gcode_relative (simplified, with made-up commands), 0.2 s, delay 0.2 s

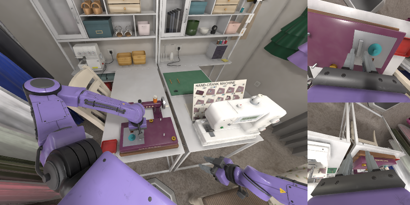R 362 -115 122, 16 56 -81, -96 28 0, 40. L 324 272 123, 0 0 -100, -64 77 0, 26. Base. Camera 117 41 721, 58 35 -74, 52 -85 0

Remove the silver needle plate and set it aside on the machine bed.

T2 G91 G1 X-0.4 Y-0.8 Z-1.8
